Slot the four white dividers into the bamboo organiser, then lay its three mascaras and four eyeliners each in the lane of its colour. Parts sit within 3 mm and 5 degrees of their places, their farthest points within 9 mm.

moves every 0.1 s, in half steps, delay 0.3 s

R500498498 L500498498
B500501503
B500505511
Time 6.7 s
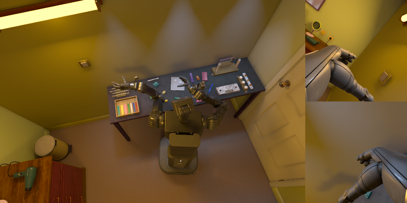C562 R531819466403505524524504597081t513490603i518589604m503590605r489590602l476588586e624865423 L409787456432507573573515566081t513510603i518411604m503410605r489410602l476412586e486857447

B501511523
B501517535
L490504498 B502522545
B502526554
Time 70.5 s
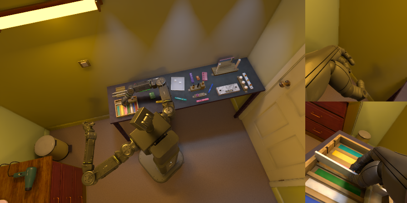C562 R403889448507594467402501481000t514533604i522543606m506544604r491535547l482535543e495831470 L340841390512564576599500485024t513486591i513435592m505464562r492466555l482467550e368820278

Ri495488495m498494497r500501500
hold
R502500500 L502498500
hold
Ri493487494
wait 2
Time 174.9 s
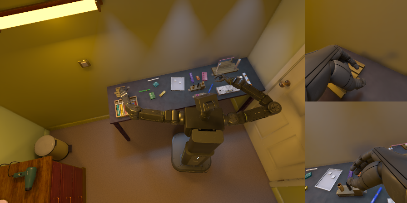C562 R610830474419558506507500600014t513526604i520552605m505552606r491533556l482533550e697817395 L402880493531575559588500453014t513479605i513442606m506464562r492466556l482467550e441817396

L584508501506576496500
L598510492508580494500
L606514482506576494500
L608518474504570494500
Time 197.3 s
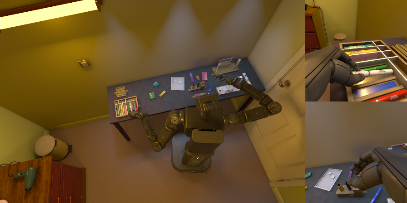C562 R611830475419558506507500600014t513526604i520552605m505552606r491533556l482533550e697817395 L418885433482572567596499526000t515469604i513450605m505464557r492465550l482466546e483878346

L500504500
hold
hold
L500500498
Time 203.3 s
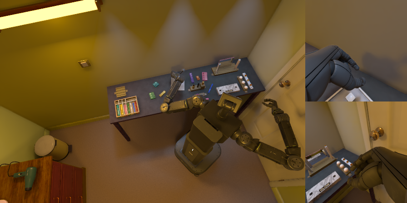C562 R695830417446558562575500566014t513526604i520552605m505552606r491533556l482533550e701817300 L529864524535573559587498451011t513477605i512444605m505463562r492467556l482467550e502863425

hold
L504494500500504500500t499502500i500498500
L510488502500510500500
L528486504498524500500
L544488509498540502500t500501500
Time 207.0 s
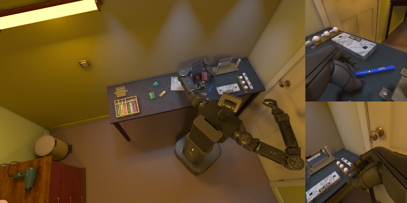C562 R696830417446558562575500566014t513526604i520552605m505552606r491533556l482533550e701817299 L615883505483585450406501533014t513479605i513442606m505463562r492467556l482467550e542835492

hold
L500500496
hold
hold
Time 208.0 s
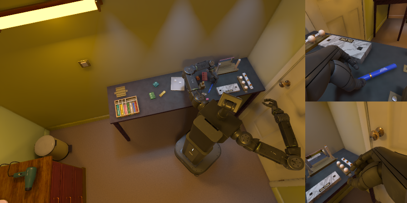C562 R696830417446558562575500566014t513526604i520552605m505552606r491533556l482533550e701817299 L620886501476586455412500548014t513479605i513442606m505463562r492467556l482467550e552831495

L500536498
L498530498
L498518498500500500500
L498508498
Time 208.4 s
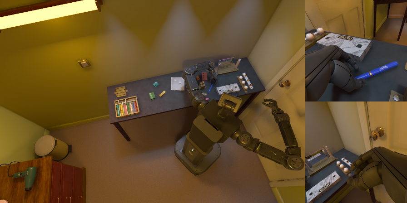C562 R696830417446558562575500566014t513526604i520552605m505552606r491533556l482533550e701817299 L620890501476586455412500548014t513479605i513442606m505463562r492467556l482467550e553832495

hold
hold
L498502498t500497500i500504500
Lt499494500i500506500
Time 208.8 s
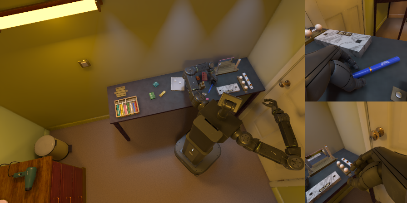C562 R696830417446558562575500566014t513526604i520552605m505552606r491533556l482533550e701817299 L620894501475586455412500548014t513479605i513442606m505463562r492467556l482467550e554834495

hold
Lt499495500i500507500
Lt499495500i500507500
Lt499494500i501507500
Lt499494499i501508499
Lt500497499i501506499
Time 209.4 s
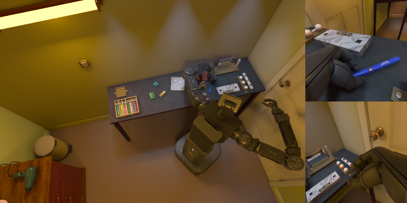C562 R696830417446558562575500566014t513526604i520552605m505552606r491533556l482533550e701817299 L620894501476586455412500548007t513475605i513448606m505463562r492467556l482467550e554834495

Lt500493498i502509497m500500499r500500499l500500499
Lt500488496i502513495m500500497r500500497l501500498
Li502513495
L498502498m500500497l501500498
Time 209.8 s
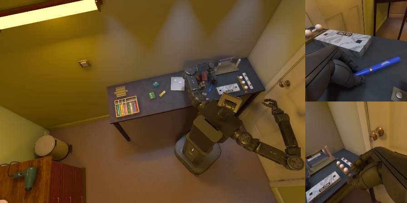C562 R696830417446558562575500566014t513526604i520552605m505552606r491533556l482533550e701817299 L620893501476586455412500548003t513473605i513450607m505463562r492467556l482467550e554834495

Lm500500497r500500498l501500498
Lr500500498
hold
Lm500500497r500500498l500500498
hold
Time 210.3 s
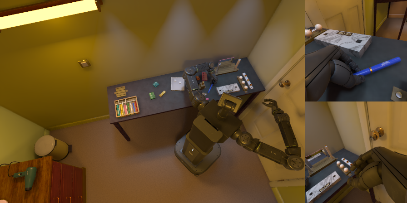C562 R696830417446558562575500566014t513526604i520552605m505552606r491533556l482533550e701817299 L620894501475586455412500548002t514472605i513452606m505463558r492467552l483467547e554834495

hold
L498498498m500500498r500499498l500500498
L498490498
L498474498t500489496i502511496m500499498l500499499
L498454496t500491497i501509497r499499499
L500436482t501494498i501506498m500499500
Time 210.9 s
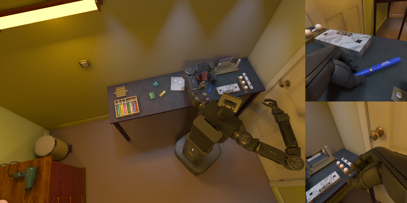C562 R696830417446558562575500566014t513526604i520552605m505552606r491533556l482533550e701817299 L620894501475586455412500548002t514472605i513452606m505463555r492467550l482467545e554834495

L505426464m500501502r500499501l500499501e478468500
L511422434m500501503l500500501
L518426406t501492498i501507498
L520440390i501508498
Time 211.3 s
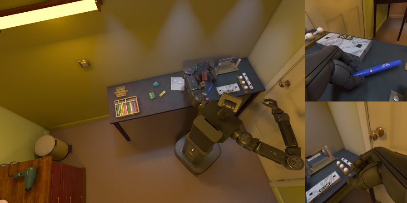C562 R696830417446558562575500566014t513526604i520552605m505552606r491533556l482533550e701817299 L621886500476586455412500548003t513473605i513451606m505462553r491465548l482466544e551831495

L518454392t501491497i501509497
L513472416t501490497i501510496m500500499r500500499
L509486446i502511496m500500498l500499499
L504494472r499499498
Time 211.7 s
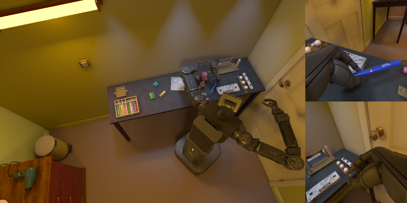C562 R696830417446558562575500566014t513526604i520552605m505552606r491533556l482533550e701817299 L623875485475586455412500548003t513472604i513451606m505463556r492465549l482466545e546827494

L500498486t501493498i501508498
Lt501494499i500506499m500500501r500500501
Ll501501501
Li501507498m500500502r500501502l501501502
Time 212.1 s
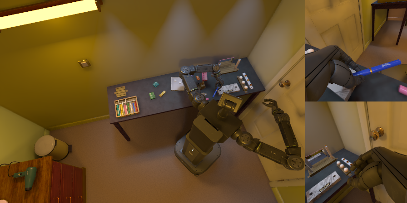C562 R696830417446558562575500566014t513526604i520552605m505552606r491533556l482533550e701817299 L625873477475586455412500548002t513472604i514451606m505463554r492465548l482465544e545826494

Lm500500502
B499499503
B498497510
B495494522
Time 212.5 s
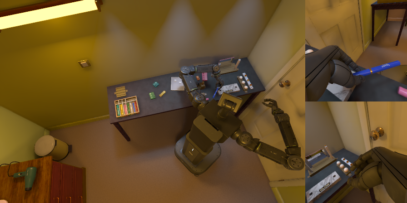C562 R696830417446558562575500566014t513526604i520552605m505552606r491533556l482533550e701817299 L625873476475586455412500548003t513473605i513451607m505463555r492465549l482466545e545826494

B493491534
B491487544
B489484553
B487482562
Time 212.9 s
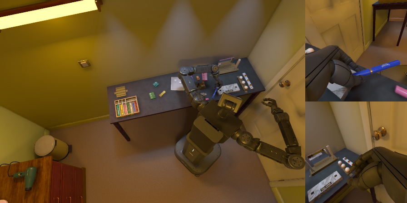C562 R694830419444558560573500568014t513526604i520552605m505552606r491533556l482533550e703817301 L622873476477586454411500545003t513473605i513451606m505463557r491465550l482466545e541826491

B486480569
B485478574
B485477577
B485477578
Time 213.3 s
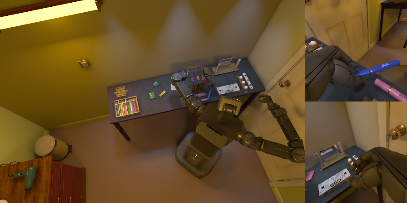C562 R686830426436558551562500579014t513526604i520552605m505552606r491533556l482533550e713817312 L606873472484586451405500531003t513473605i513451606m505463557r491465550l482466545e524826474

B485477578
B485478576
B485479573
B486481567
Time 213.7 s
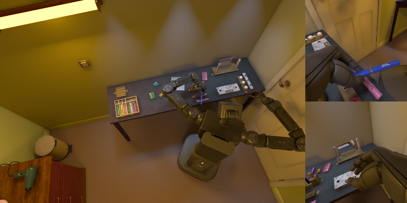C562 R671830437425558532540500592014t513526604i520552605m505552606r491533556l482533550e727817336 L581873460497586448400500505003t513473605i513451606m505463557r491465550l482466545e499826437

B488483560
B490485551
B491488541
B493491530
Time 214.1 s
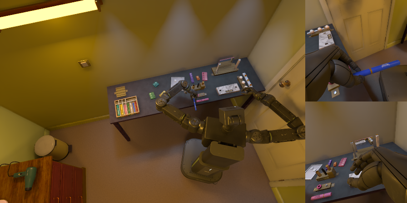C562 R657830441420558518522500598014t513526604i520552605m505552606r491533556l482533550e731817350 L565873447507586449401500486003t513473605i513451606m505463557r491465550l482466545e491826414

B496495519
B499498508
hold
hold
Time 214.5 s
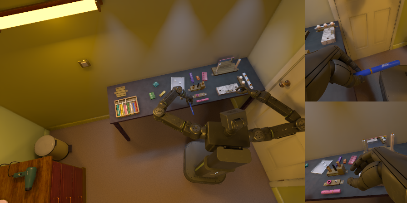C562 R648830443419558507508500600014t513526604i520552605m505552606r491533556l482533550e733817364 L556873437514586450404500473003t513473605i513451606m505463557r491465550l482466545e486826393

hold
hold
hold
hold
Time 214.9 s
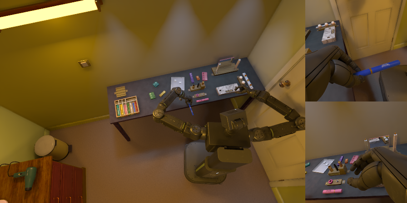C562 R647830444419558506507500600014t513526604i520552605m505552606r491533556l482533550e733817364 L555873437514586450404500472003t513473605i513451606m505463557r491465550l482466545e486826393

hold
L494500498500496500500
L482500498500490500500
L458500497500476500500
L430500497500460500500
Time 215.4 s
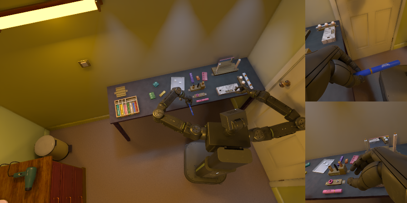C562 R647830444419558506508500600014t513526604i520552605m505552606r491533556l482533550e733817364 L555873437514586450404500472003t513473605i513451606m505463557r491465550l482466545e486826392

L406500494500444500500
L392500494500432500500
L384502492500424500500
L382502492500422500500
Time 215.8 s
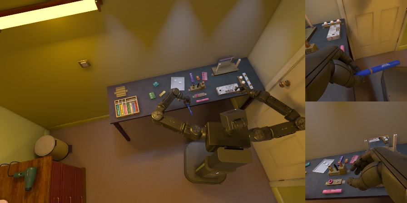C562 R647830444418558506507500600014t513526604i520552605m505552606r491533556l482533550e733817364 L550873437520586452408500462003t513473605i513451606m505463557r491465550l482466545e483826387

L382502492500420500500
L384502492498420500500
L384502492500420500500t502492498r500500501e498482400
L384502492500422500500t502491497i501508497r501500500
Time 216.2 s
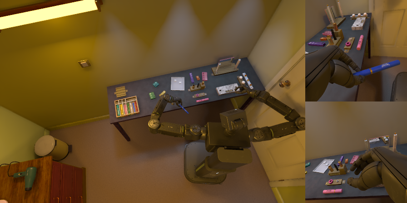C562 R647830444419558506507500600014t513526604i520552605m505552606r491533556l482533550e733817364 L532873436538585464430500428003t513473605i513451606m505463557r491465550l482466545e477823367

L384502492500422500500i501509497m500500499r500500499l500500499
L386502492500422498500t501490497i502510497m500500498
L386502490500420500500t501489497i502511496r499499498
L388504490500420500500t500490497m500500498l500499499
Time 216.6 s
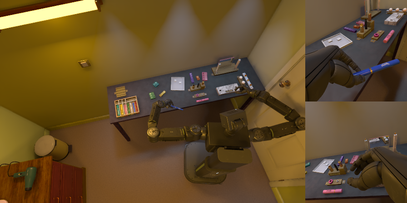C562 R647830444419558506507500600014t513526604i520552605m505552606r491533556l482533550e733817364 L514874436550585484469500405003t514472605i513451606m505463557r492465550l482466546e476819350

L388502490502420500500m500500498r500499498l500499499
L388502492502422500500l500499499
L388502492502420500500
L392502492500422500500
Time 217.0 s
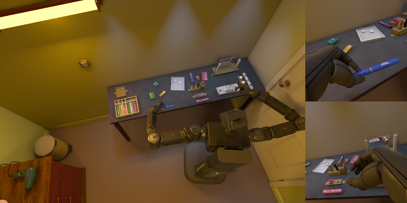C562 R647830444419558506507500600014t513526604i520552605m505552606r491533556l482533550e733817364 L493875435553585510519500402002t514472605i513452606m505463555r491464548l482466544e479813337

L408500492502434500500
L432498495502448500500
L446500499502460500500
L452502499500464500500
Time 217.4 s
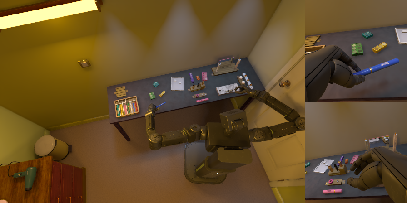C562 R647830444419558506508500600014t513526604i520552605m505552606r491533556l482533550e733817364 L476875435545584530556500417002t514472605i513452606m505463553r492464547l482465543e480805337

L440502499500454500500t500492498i501508498
L420502495500440500500t500494498i501506498m500500501r500500501
L404504494500428502500m500500502r500501502l501501501
L394504494500422502500i501507498l501501502
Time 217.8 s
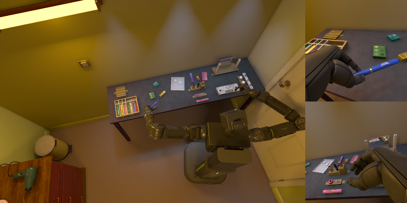C562 R647830444419558506508500600014t513526604i520552605m505552606r491533556l482533550e733817364 L465875435535584541576500435002t514472605i513452606m505463553r492464547l482465543e484788350

L392504494500420502500t500492498i501508498m500500502e550492647
L392504494502420502500m500500501e557510655
L396504496502424502500t500491498i501510497e565530661
L402504498502430502500t501490497i502511496m500500499r500499499l500500499e564550649
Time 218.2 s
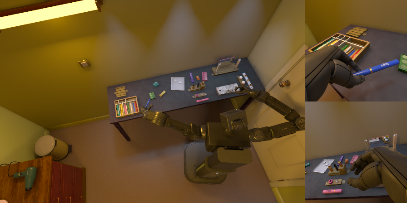C562 R647830444419558506508500600014t513526604i520552605m505552606r491533556l482533550e733817364 L450876434519584551594499466003t514473604i513451606m505463555r492465549l482466544e490780370

L422510499500444502500m500500498r500499498e552558621
L446518497500462502500l500499498e535558585
L468520495500478502500m500500498e519548554
L484520496t500491497i501510497e509534532
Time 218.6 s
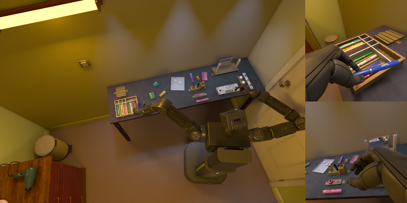C562 R647830444419558506508500600014t513526604i520552605m505552606r491533556l482533550e733817364 L431876434496584555600500508002t514472605i513451606m505463556r492465549l482466545e499783394

Lt500493498i501507498e508520520
L500506498500498500500t500494498i501506498m500500501r500500501l500501501
Lm500500502r500501502l500501502
Lm500500503
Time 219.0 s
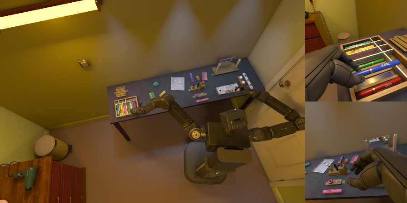C562 R647830444419558506508500600014t513526604i520552605m505552606r491533556l482533550e733817364 L424880434486583553597500525003t514472605i513452606m506463554r492464548l482465543e503791405

L500498496r500501502
hold
hold
L500500498
